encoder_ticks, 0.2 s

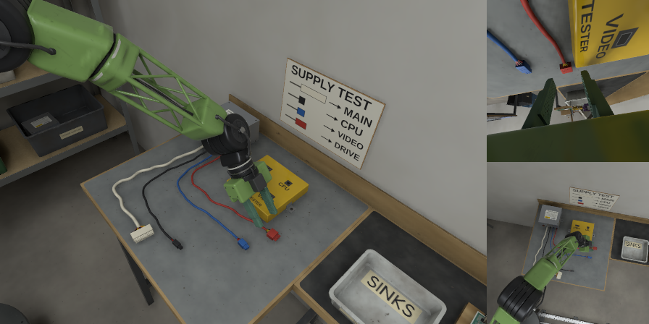R joints 0 53 83 -56 38 -77, 1066 -127 47, 30 -51 -81, 86 50 0, 45. Torso joints 646. Base. Camera 851 -579 727, 22 68 -69, 96 -29 2
2050,2655,2990,1409,2480,1177,45,646,0,0,2048

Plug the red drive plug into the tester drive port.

2051,2669,2999,1303,2484,1273,31,646,0,0,2048
